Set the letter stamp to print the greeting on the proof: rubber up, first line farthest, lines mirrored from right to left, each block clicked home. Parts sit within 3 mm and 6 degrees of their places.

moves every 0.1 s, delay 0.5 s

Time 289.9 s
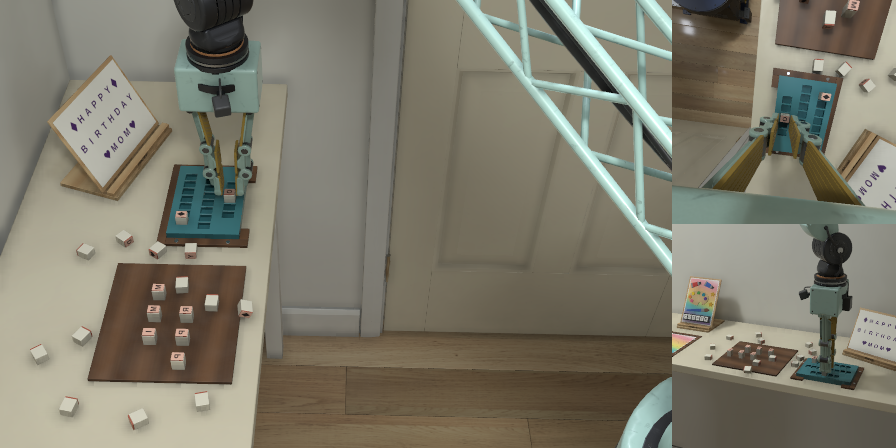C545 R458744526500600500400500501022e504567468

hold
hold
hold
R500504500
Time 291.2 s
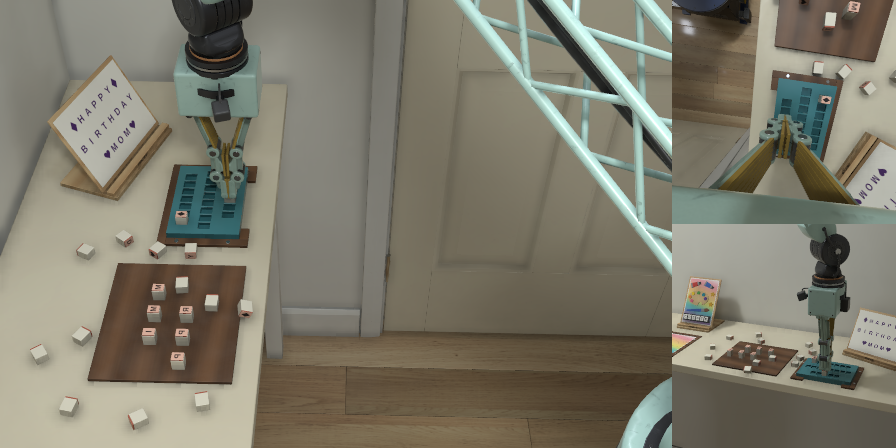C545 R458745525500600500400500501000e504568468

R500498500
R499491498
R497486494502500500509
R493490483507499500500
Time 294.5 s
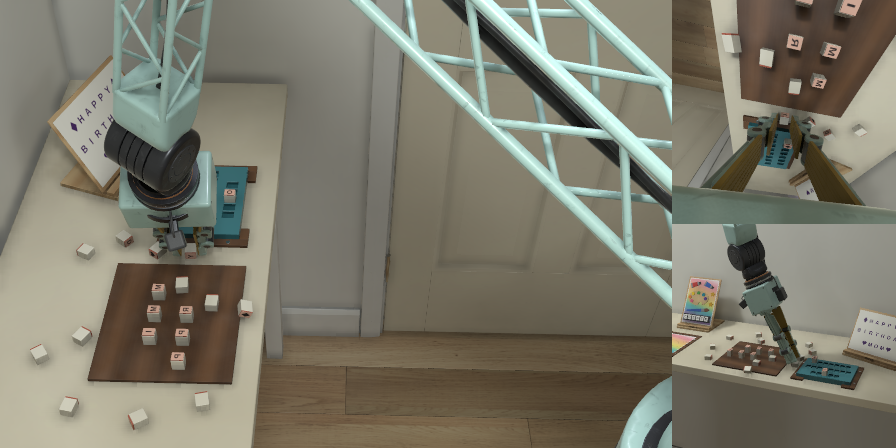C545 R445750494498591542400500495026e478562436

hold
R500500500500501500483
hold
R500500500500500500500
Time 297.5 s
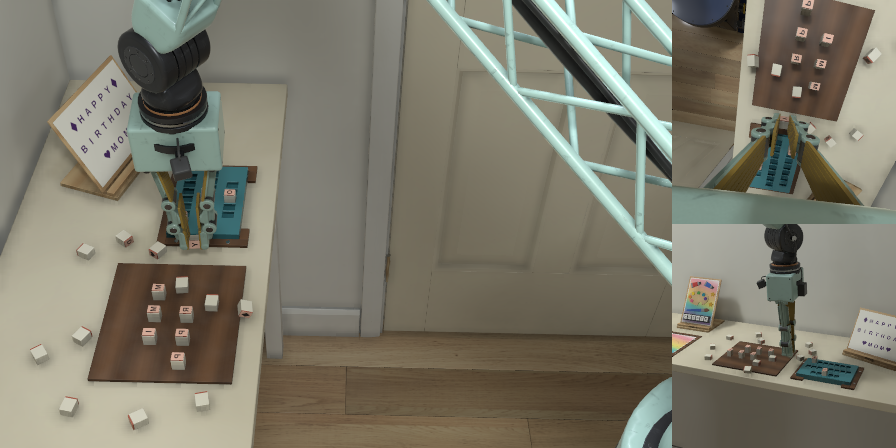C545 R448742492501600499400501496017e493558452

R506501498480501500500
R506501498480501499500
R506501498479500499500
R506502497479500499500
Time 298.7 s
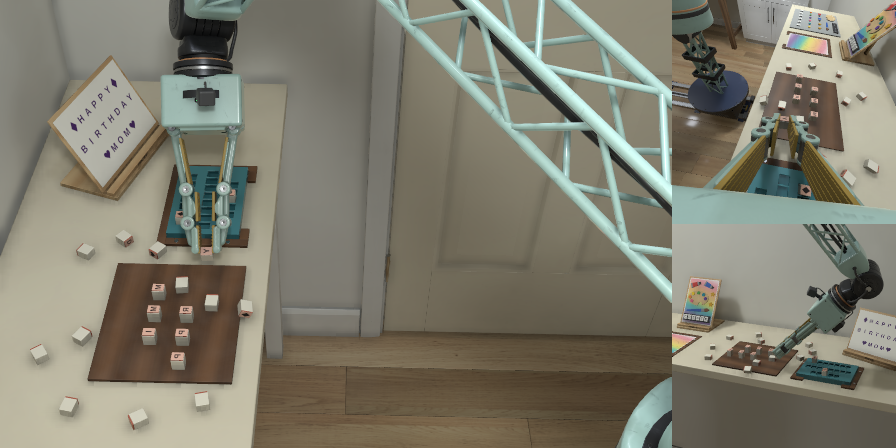C545 R453743489503566425400499495017e501608484

hold
hold
hold
R500503500
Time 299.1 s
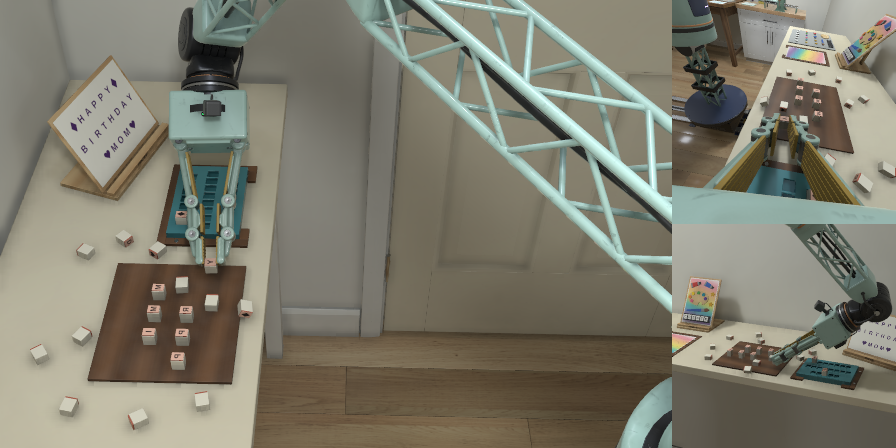C545 R454748488504560420400500495017e501617486

R500507500
R500506500
R500503500500500500510
hold
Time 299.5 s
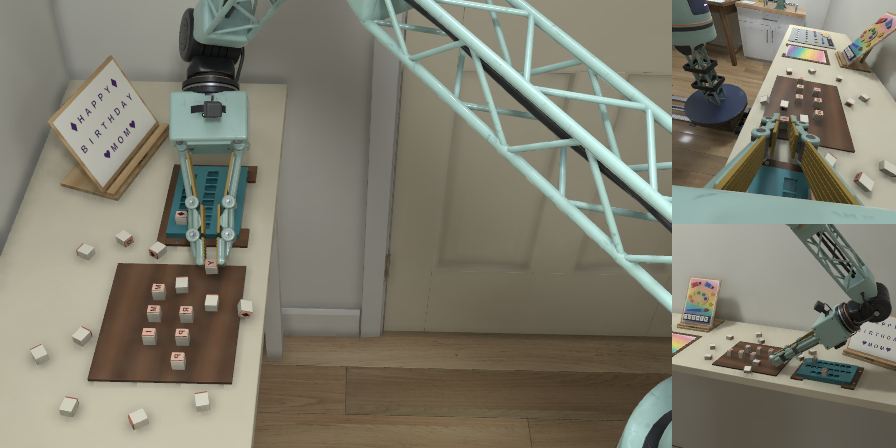C545 R454748488504560420400500495017e501616486

R500501500
hold
R500500500501500500500
R500500500504500500500
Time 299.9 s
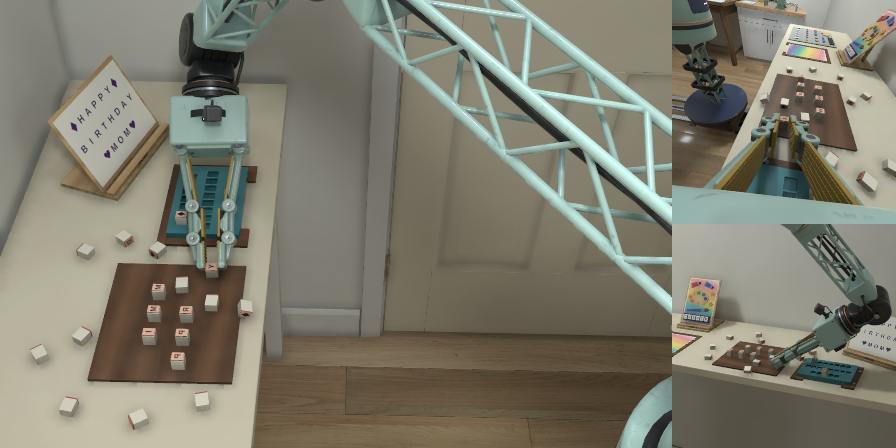C545 R454750488504560420400500495017e501618486

R500499499507500500500
R500498498512500501500
R500497497517500501500
R500496497519500501500
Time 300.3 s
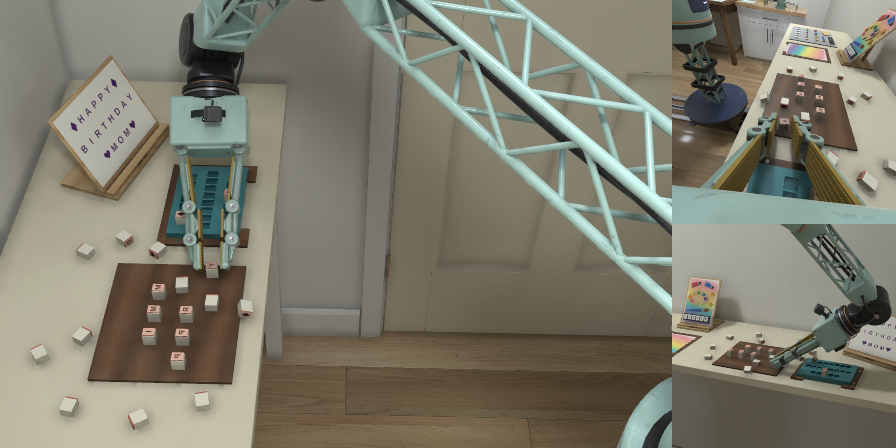C545 R454750488504560420400500495027e501618486

R500497498520500500500
R500497498520499500500
R500496497520499500500
R500497497519499500500
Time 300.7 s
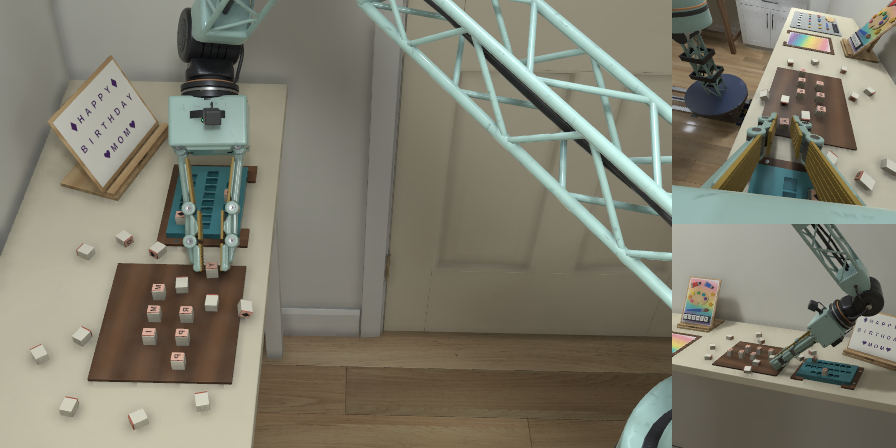C545 R454750488503570428400499496027e501609484

R501498498519499500500
R500499498519500500500
R500499497519500500500
R500499497519499500500
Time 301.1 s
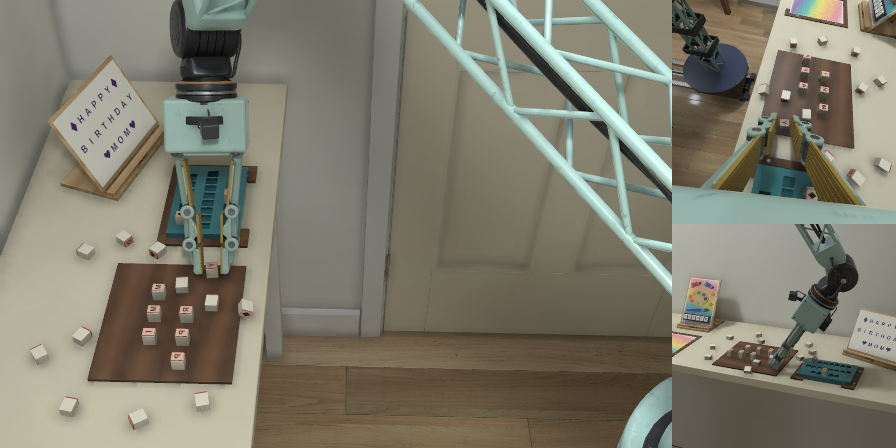C545 R454749486501588453400499496027e499581471

R500498497518499500500
R499498498515500500500
R499500498511500499500
R499501499
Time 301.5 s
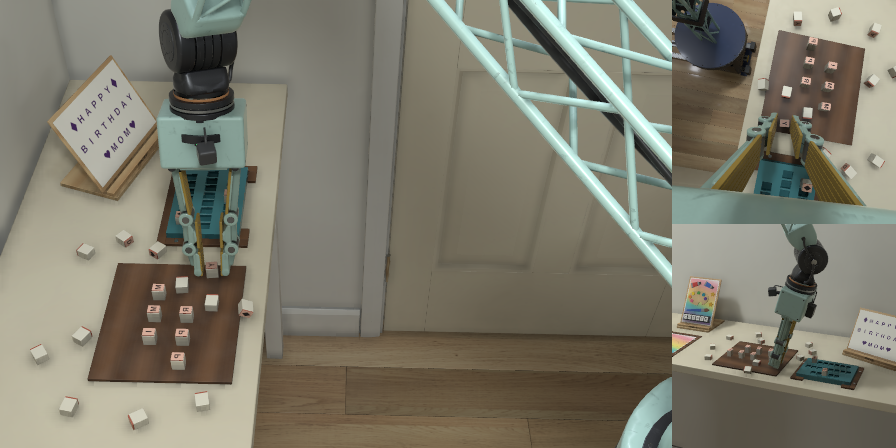C545 R454749485500597477400499496027e496565460

R500502500502500499500
hold
R500501499
hold
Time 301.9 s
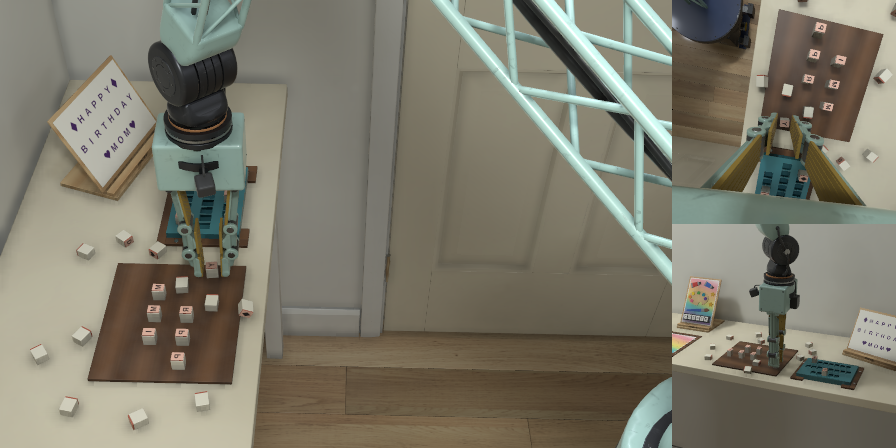C545 R454748484499600499400499496027e493557450

hold
R500501500500499500500
R500501500500497500500
R500500500500496500500
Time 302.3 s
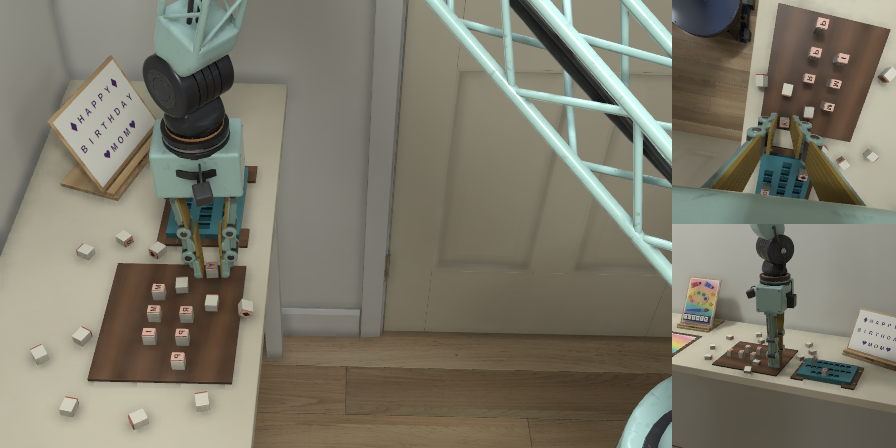C545 R454749484500600500400500496027e492558450

R500499500500495500500
R500500500500496500500
hold
hold
R500500500500500500483
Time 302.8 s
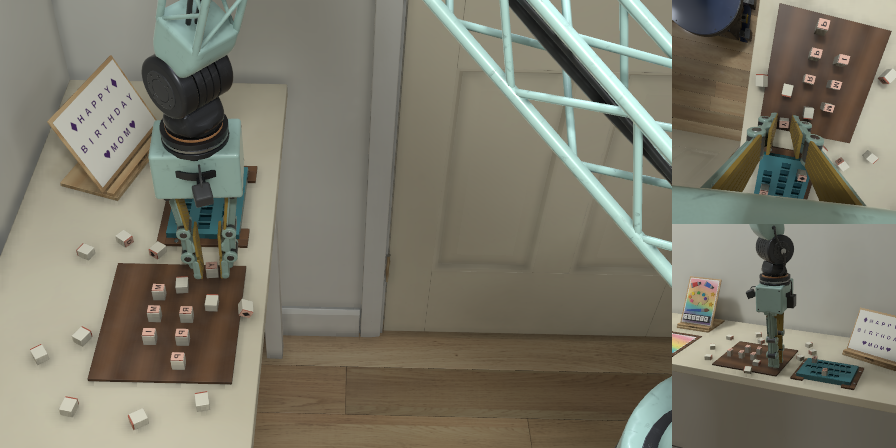C545 R454749484500600500400500493027e492558449

hold
hold
hold
hold
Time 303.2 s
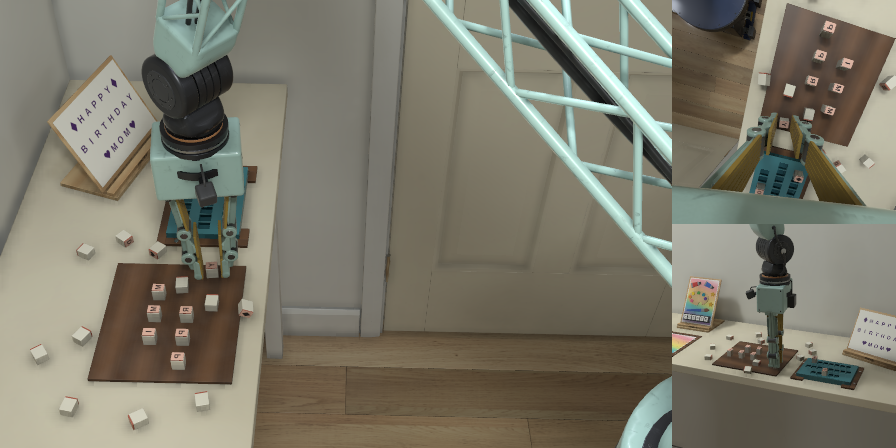C545 R454749484500600500401500489027e492558450

hold
R500499500
R500494500
R500487501
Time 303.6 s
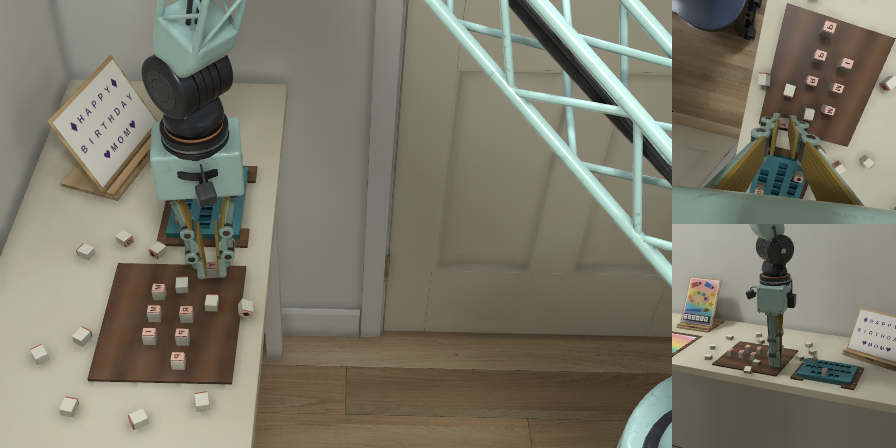C545 R454749484500600500401500489017e492558450

R498481506
R496479514499502500500
R493485528499504500500
R491495540499506500500
R489502546500507500500
R489502544501507501500
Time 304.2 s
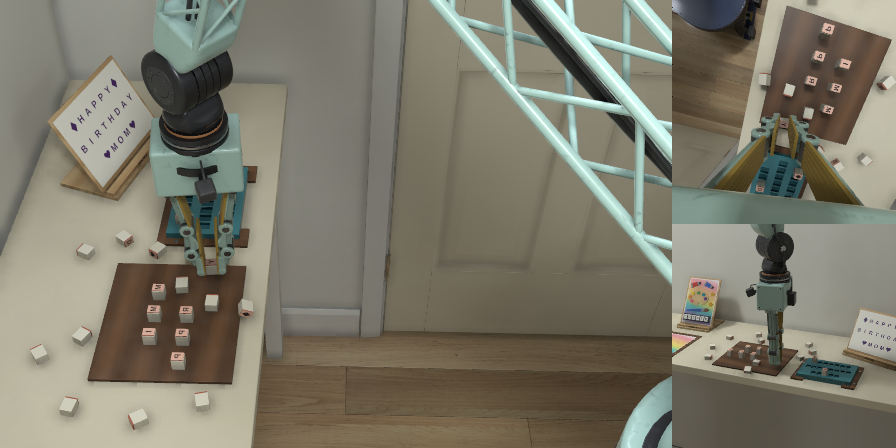C545 R454745485500600501401500489017e494554448

R493503530502504501500
R497505516502502501500
R499508505
R500509501
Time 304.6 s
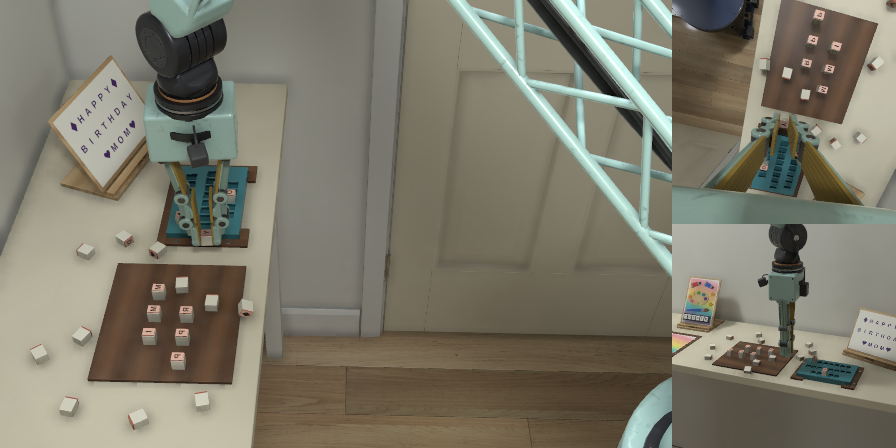C545 R452740495500600499400500494017e496555452

R500509500
R500507500
R500504500
R500502500
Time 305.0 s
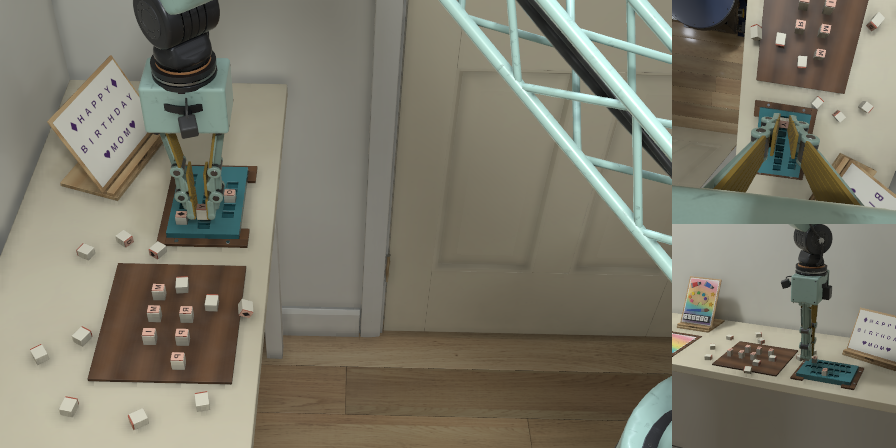C545 R448741508500600498400500500017e497562458

R500501500
hold
hold
hold
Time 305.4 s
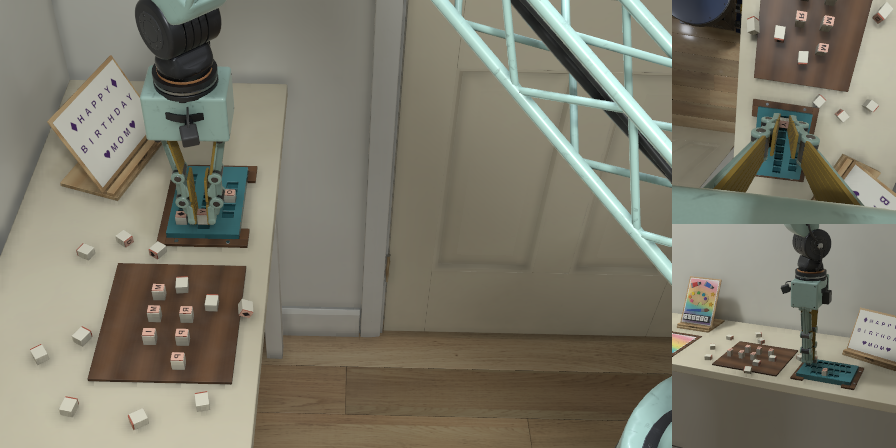C545 R448745509500600500400500501017e496564459

R500500499
R500501498501501500500
R500502498
R500503499
R499503501
R499503501
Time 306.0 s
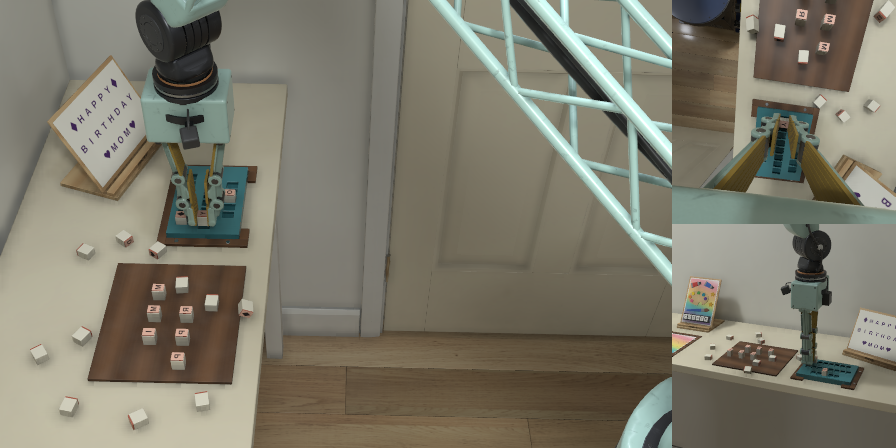C545 R448745509500600500400500501017e496565459

R500502500
R501501498
R501500499
R501500500
